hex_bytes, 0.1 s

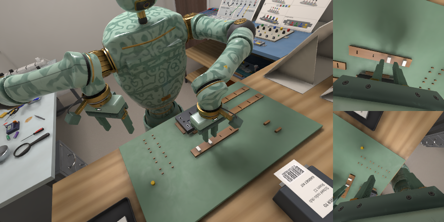R -226 352 326, -1 100 0, -96 -1 28, 78. L 59 467 337, 0 100 1, -88 0 -48, 25. Base. Camera 533, -14 68 72, 98 20 0

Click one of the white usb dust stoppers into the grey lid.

8008008008008008004B580280081E800800800C61800800800
